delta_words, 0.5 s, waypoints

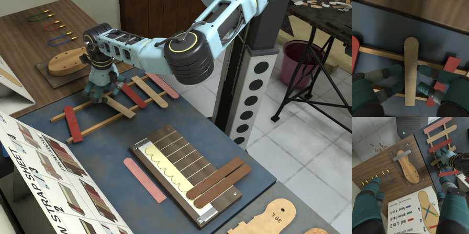R -254 441 969, 0 100 0, 24 0 -97, 112, tips 19 -66 131, 19 66 131, -19 66 131, -19 -66 131. L -172 748 782, 0 100 0, 60 0 80, 26, tips 19 21 109, 19 -21 109, -19 -21 109, -19 21 109. Base. Camera 1590, 5 72 69, 100 -6 0

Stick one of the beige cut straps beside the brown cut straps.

L right 3 down 19 near 2 open 1t500501501i500500500m500499500r500500500 B500500500
